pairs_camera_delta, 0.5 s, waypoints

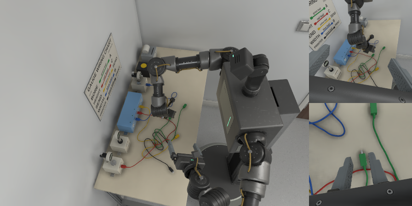R 103 63 1666, 30 9 95, 89 35 -31, 30. L 121 181 1076, -18 -57 80, 94 15 32, 110. Base. Camera 2345, -8 -53 -85

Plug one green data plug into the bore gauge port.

R: position x=+4 y=+33 z=+48 rotation rx=+0.2 ry=+0.7 rz=+0.8 | L: position x=+0 y=-1 z=+0 | base forward=+0 left=+0 turn_left=+0.0
